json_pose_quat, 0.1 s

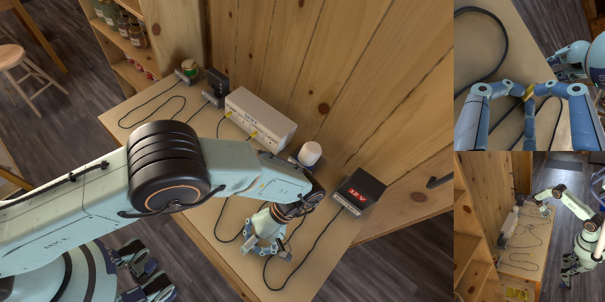R 372 -282 848, -59 4 -80, -33 90 29, 17, tips 0 -16 132, 14 8 132, -14 9 132. Base. Camera 242 -315 1553, 38 37 -85, 72 -70 1
{"arm": {"position": [0.372, -0.282, 0.848], "rotation": [0.300, 0.206, -0.927, -0.090], "gripper": 0.017, "thumb": [0.000, -0.016, 0.132], "index": [0.014, 0.008, 0.132], "middle": [-0.014, 0.009, 0.132]}, "base": [0.000, 0.000, 0.000]}

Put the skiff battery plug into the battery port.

{"arm": {"position": [0.372, -0.281, 0.843], "rotation": [0.301, 0.207, -0.926, -0.092], "gripper": 0.010, "thumb": [0.000, -0.013, 0.132], "index": [0.011, 0.006, 0.132], "middle": [-0.011, 0.006, 0.132]}}
